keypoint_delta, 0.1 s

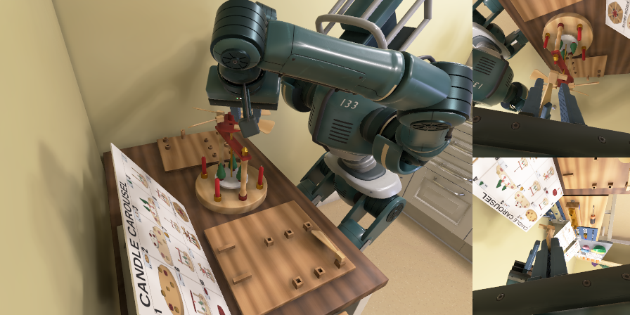R 37 212 564, -12 63 -77, 87 44 23, 2. L 25 220 476, 10 78 62, -99 0 16, 25. Base. Camera 1388, 1 55 83, 100 -2 0

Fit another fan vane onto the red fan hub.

R500501501502506504499491492 L500500500 B500500500
